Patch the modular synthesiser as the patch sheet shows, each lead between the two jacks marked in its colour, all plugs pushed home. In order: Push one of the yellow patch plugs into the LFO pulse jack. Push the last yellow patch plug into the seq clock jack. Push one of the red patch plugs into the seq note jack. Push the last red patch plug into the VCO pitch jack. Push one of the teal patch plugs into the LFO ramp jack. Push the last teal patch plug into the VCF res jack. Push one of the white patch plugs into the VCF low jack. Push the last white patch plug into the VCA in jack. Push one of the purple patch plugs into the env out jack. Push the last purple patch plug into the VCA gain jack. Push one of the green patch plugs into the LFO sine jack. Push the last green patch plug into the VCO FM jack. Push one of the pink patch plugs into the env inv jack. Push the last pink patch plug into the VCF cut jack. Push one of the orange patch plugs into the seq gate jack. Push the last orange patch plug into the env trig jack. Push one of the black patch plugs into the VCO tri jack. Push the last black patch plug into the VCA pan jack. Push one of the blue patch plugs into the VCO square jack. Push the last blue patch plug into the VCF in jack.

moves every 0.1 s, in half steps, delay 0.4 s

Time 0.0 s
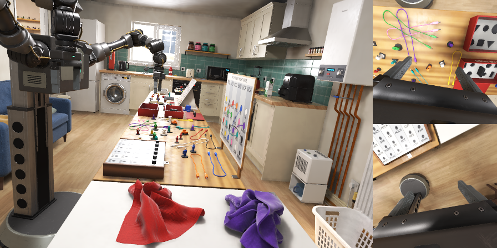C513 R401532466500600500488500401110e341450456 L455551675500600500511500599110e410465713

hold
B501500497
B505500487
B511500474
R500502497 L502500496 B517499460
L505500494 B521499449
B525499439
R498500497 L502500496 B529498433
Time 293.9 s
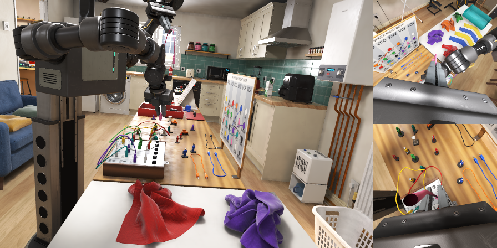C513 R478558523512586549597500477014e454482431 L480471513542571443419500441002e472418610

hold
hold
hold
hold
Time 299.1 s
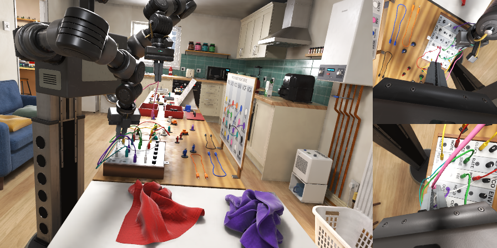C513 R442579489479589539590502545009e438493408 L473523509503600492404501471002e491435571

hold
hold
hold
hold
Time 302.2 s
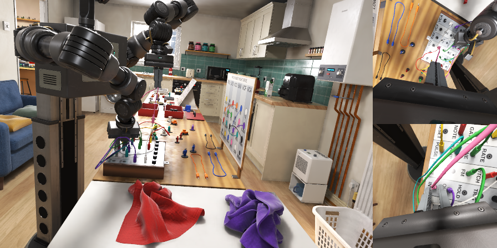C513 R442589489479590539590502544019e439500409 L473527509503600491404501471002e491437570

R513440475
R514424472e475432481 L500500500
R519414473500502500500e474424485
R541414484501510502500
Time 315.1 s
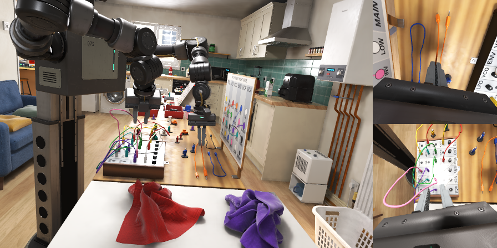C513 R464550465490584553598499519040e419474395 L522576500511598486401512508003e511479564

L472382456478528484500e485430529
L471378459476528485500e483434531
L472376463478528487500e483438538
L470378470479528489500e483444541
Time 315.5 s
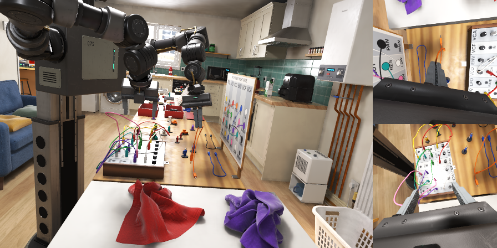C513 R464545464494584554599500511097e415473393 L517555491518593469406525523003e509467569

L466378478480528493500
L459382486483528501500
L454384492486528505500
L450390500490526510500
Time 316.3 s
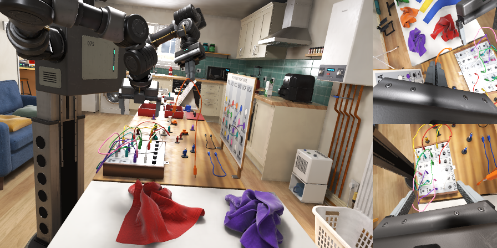C513 R464545464494584554599500511104e415473393 L503509482508581441421541546003e503446584

L425422520503526530500e486480511
R503502508503500500500 L427434523507526532500
R509506521511500502500 L431444522509524531500
R517512542520500503500 L437454520509522528500
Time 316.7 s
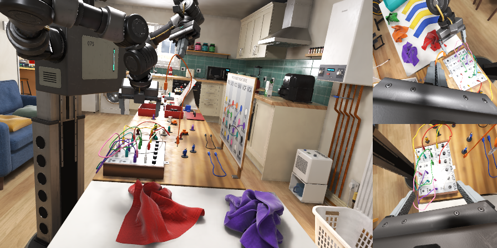C513 R464546464494584554599500511104e415473393 L490490484486579441425531559003e500441589

R523516560528500504500 L443460518507520525500
R526516568531500504500 L452466516507518522500
R526516568532500503500 L459472516505516519500
R523514560527500502500e526548508 L467478513504512515500
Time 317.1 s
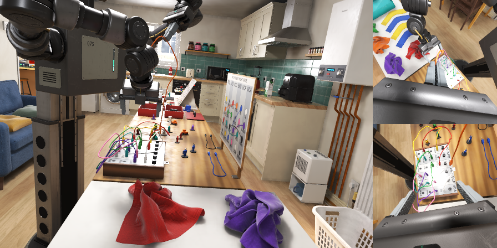C513 R466547468493580560599500511104e417476393 L476479489461577449431513571003e498439590

R517512545521500501500 L476484508503510510500
R512506529514502502500 L485488504502506506500
R505502514507502500500
hold
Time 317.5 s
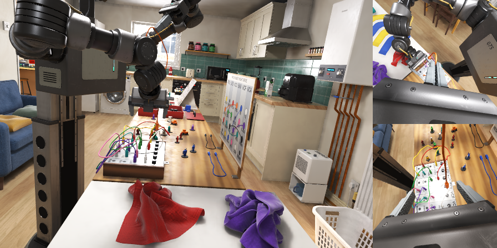C513 R471550481491567574599500512104e423487395 L468473491447572456438502579003e499440589

L498500501
hold
hold
hold
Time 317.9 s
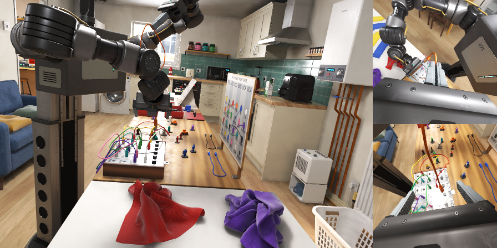C513 R472550484491562578599500511104e424491395 L466471492444571458441500580003e499440588

hold
hold
hold
hold
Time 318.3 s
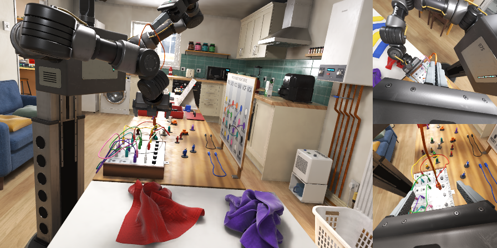C513 R472550484491562578599500511104e424491395 L466471492444571458440500580003e499440588

hold
R498500514
R495502529
R493502548
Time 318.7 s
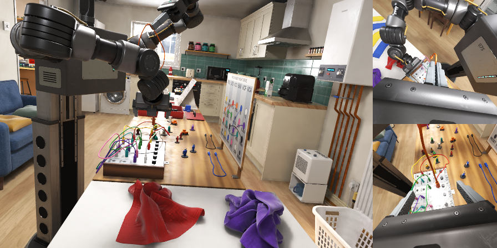C513 R472550484491562578599500511104e424491395 L466471492444571458440500580003e499440588

R492502559
R493502563
R492502559500500500476
R492502546
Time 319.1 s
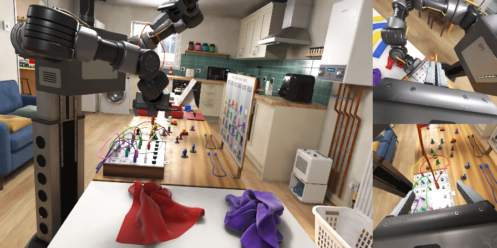C513 R471551489491562578599500511104e426492397 L466471492444571458440500580003e499440588

R495500534
R496500518
hold
hold
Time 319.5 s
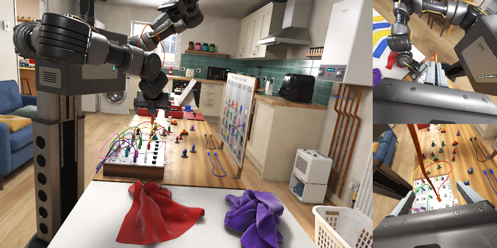C513 R470551500491562578599500511095e431494401 L466471492444571458440500580003e499440588

R500500500500500500460
R500500500500500500460
R500500500500500500460
R500500500500500500462
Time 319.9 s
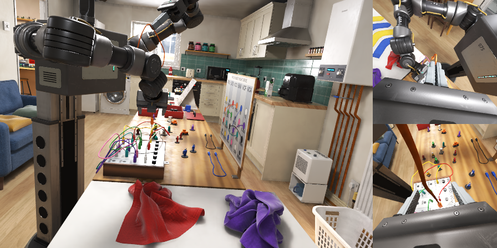C513 R469551502491562578599500511080e432495402 L466471492444571458440500580003e499440588

hold
hold
hold
R502506499492500499500
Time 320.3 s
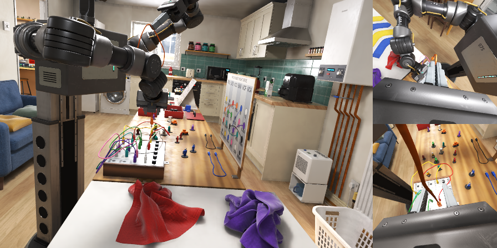C513 R470551502491562578599500511023e432495402 L466471492444571458440500580003e499440588

R500512497482500499500e518466517
R500518497472500496500
R500520497466500495500
R499522496464500495500
R501520494465500497500
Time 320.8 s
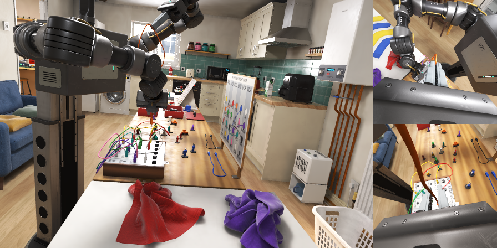C513 R470552502492564576599500511014e434492403 L466471492444571458440500580003e499440588

R501518494470500497500
R501514494478500497510
hold
R499502498494500499500
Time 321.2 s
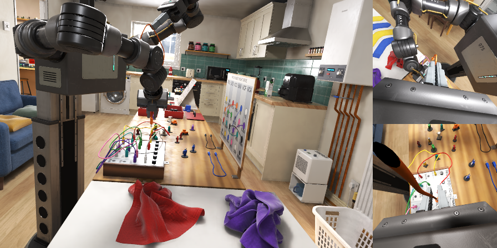C513 R470556501494579560599500511014e440484410 L466471492444571458440500580003e499440588

hold
hold
hold
hold
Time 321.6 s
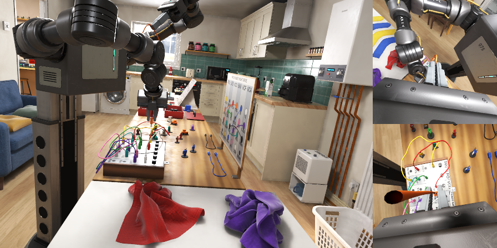C513 R470558500495587550599499511024e443480414 L466471492444571458440500580003e499440588

hold
hold
hold
R502504499
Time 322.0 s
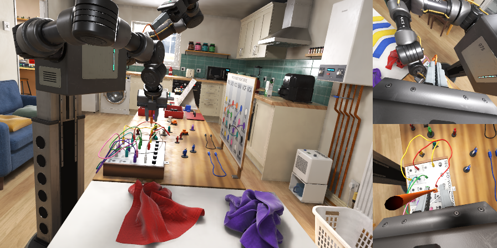C513 R470558500495587549599500511024e443480414 L466471492444571458440500580003e499440588

R500506497
R500506497
hold
hold
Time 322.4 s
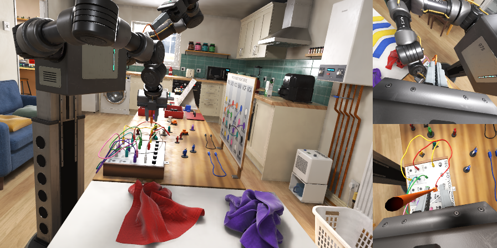C513 R470558500495587549599500511024e443480414 L466471492444571458440500580003e499440588

R500500500500500500476
hold
hold
hold
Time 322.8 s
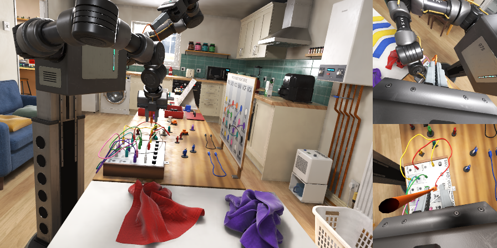C513 R470559500495587549599500511024e443481414 L466471492444571458440500580003e499440588

hold
hold
hold
hold
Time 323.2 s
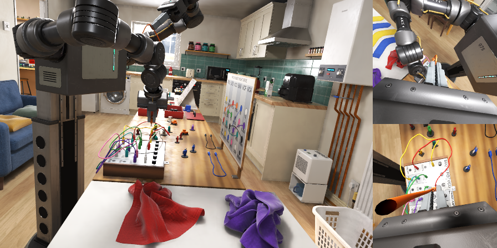C513 R470559500495587549599500511009e443481414 L466471492444571458440500580003e499440588

hold
hold
hold
hold
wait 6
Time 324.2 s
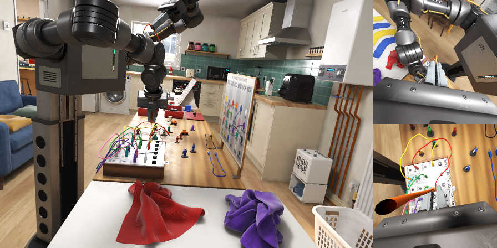C513 R470559500495587549599500511009e443481414 L466471492444571458440500580003e499440588

hold
L506506511502488499500
L515512524503476498500
L525518539505460494500
L533522553507450492500
L541528567511436492500
R498500504500498500500 L545534576514426492500
R492500516500494500500 L550538582518420491500
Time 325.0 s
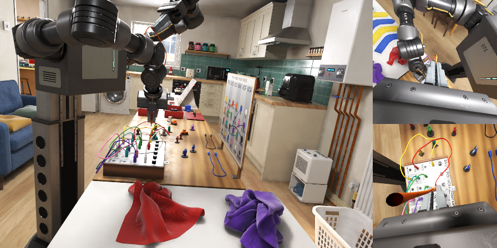C513 R470559500495587550599500511009e443481414 L469473495451573452430500571003e500442594

R484502532500488500500 L553546586522420493500
R476504554500480500500 L554566587532426496500e471476537
R469506571501474502500 L553586583542436499500e478476504
R461508587501468502500 L550602570548450501500
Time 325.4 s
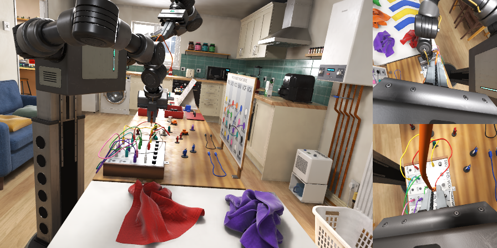C513 R470559501494587549599500513009e443481415 L477480509480579442405500532003e498441611

R458512590501466502500 L544606557551464504500
R464526578502470499500e542514576 L535598543548474507500e504484439
R475542557502478499500e530524560 L527580535540480507500e498482444
R482544536500486500500 L518558527529486505500e493480458
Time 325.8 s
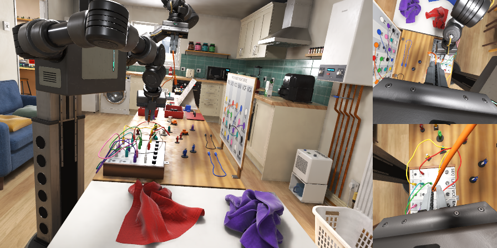C513 R464560513486587548596500528009e450482425 L487495525504591460401499489003e494438615

R487536522500492500500 L512540519521490504500e494486469
R496518511 L507520510e492488483
R498508504
L498500501500500500500
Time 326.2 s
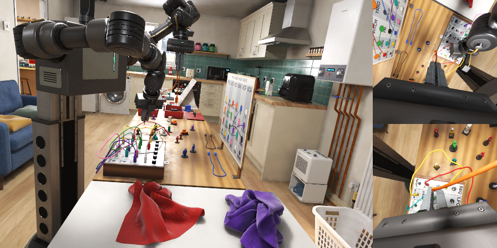C513 R458567526478586545590500544009e457486438 L493511533503599487403500474003e495436604

hold
hold
hold
hold
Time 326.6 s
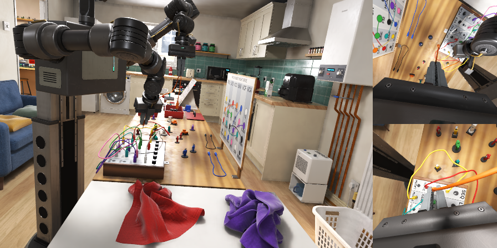C513 R458570527478586545589500545009e458487439 L494514534503600491404500472003e494434602

R502500499
L500500500
hold
hold
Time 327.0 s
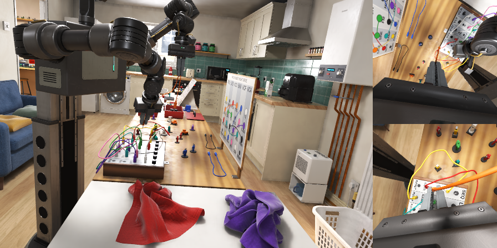C513 R458569527478586545589500545009e458487439 L494514534502600491404500472003e494434602

hold
hold
hold
hold
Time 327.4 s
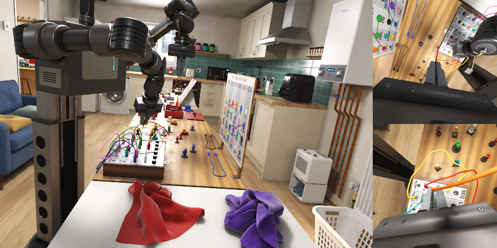C513 R458569527478586545590500545009e458487439 L494514534502600491404500472003e494434602

hold
hold
hold
hold
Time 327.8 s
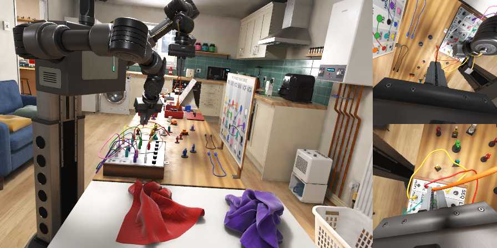C513 R458569527478586545590500545009e458487439 L494514534502600491404500472003e494434602

hold
hold
hold
hold
hold
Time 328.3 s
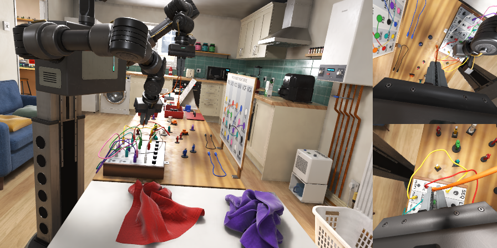C513 R458569527478586545590500545009e458487439 L494514534502600491404500472003e494434602

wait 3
R499516498 L500516500
R497534500 L500532500
R498554501 L500550500
R501560502 L502554499
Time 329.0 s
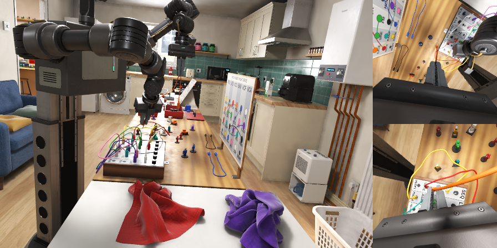C513 R458569527478586545590500545009e458487439 L494514534502600491404500472003e494434602

R500554500 L500548500
R497540500 L500536500
R500522500502500499500 L497520500
hold
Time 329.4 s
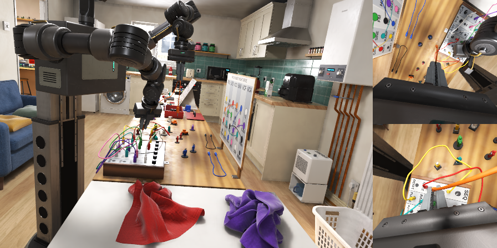C513 R458578527477586545589500545009e458494440 L494522534502600491404500472003e498439601

R500502500
L500500500
hold
hold
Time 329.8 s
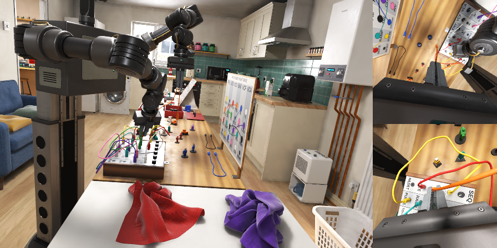C513 R458584527478586546589500545009e458499440 L494527534502600491404500472003e500442600

hold
hold
hold
hold
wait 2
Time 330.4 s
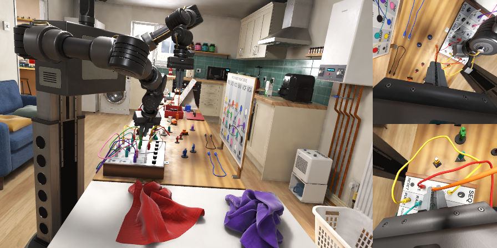C513 R457584527478586546589499545009e458499440 L494527534502600491404500472003e500442600

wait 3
R500502500498500501500
R500506500
R500510500
R500512500
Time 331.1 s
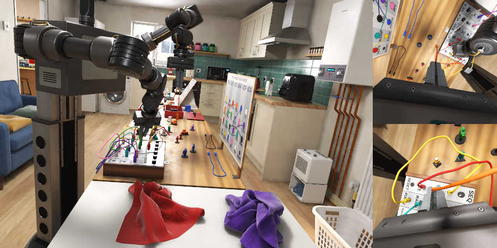C513 R457584527478586546589499545009e458499440 L494527534502600491404500472003e500442600

R500512500
R500514500
R500516500
R500518500
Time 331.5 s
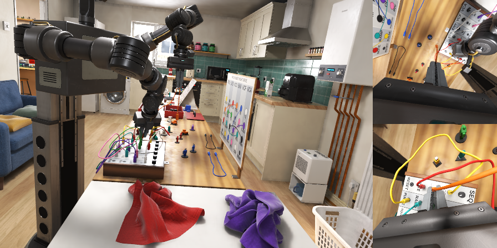C513 R458585527477586545589500545009e459500441 L494527534502600491404500472003e500442600

R500520500
R500522500
R500522500
R500520500
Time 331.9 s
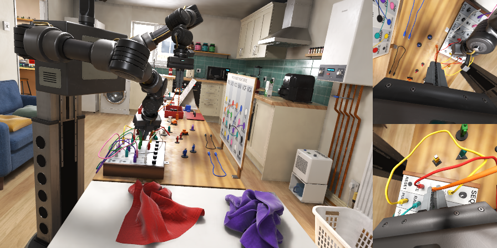C513 R458588527477586545589500545009e459502441 L494527534503600491404500472003e500442600

hold
hold
R500508500e503496508
R499500498
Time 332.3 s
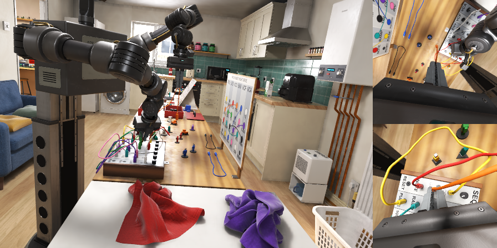C513 R458589527477586546589500545009e458503441 L493527534503600491404500472003e500442600

R499498498
hold
hold
hold
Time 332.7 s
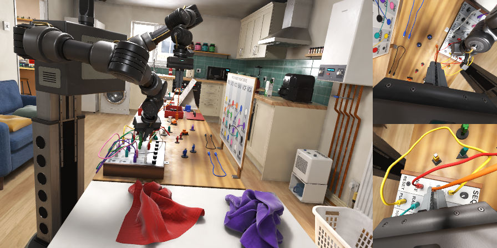C513 R458589527477586546589500545009e459502441 L494527534502600491404500472003e500441600

hold
hold
hold
hold
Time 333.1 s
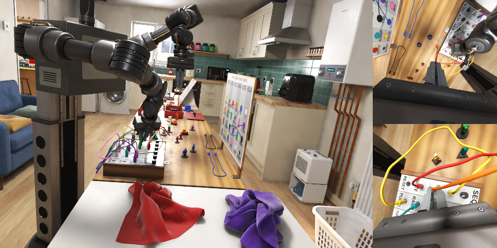C513 R458589527477586545589500545009e459502441 L494527534502600491404500472003e500441600

hold
hold
hold
hold
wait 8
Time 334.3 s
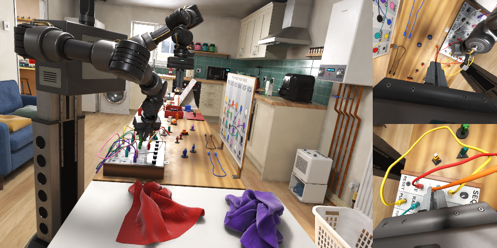C513 R458589527477586545589500545009e459502441 L494527534502600491404500472003e500441600

hold
hold
hold
hold
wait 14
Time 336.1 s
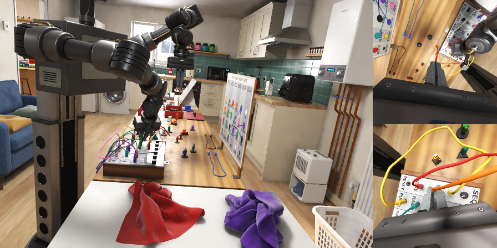C513 R458589527477586545589500545009e459502441 L494527534502600491404500472003e500441600

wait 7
R500498500500500500510
hold
hold
hold
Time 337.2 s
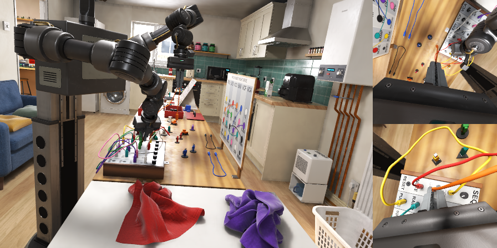C513 R458589527477586545589500545009e459502441 L494527534502600491404500472003e500441600

R500496497
R504482489
R508464481
R512444476
R514430472
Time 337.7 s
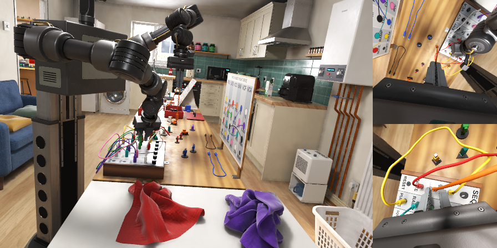C513 R458589527477586545589500545019e459502441 L494527534502600491404500472003e500441600

R519412468
R530408467500504500500
R562416473500514500500e485434481
R593438480498526501508e492452493
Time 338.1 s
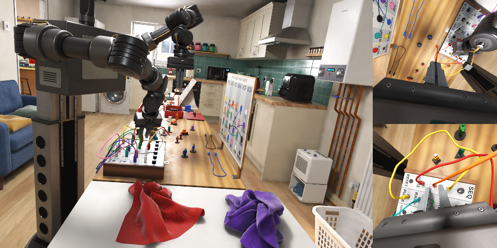C513 R459582524478586545589500545019e457495437 L494527534502600491404500472003e500441600

R615460486498532501500e501472512
R617476492500534500517e506490518
R605482493500530500500
R586488495499526498508
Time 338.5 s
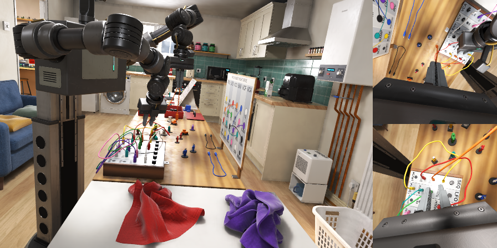C513 R468565518481586546592500539019e455483433 L493527534503600491404500472003e500441600

R562490496499520498500
R542494499499514498500
R522496499
hold
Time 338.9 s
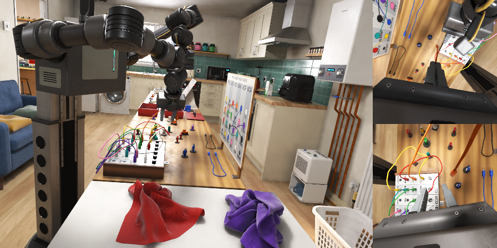C513 R489560516490587549598501519042e456481436 L494527534502600491404500472003e500442600

hold
hold
hold
hold
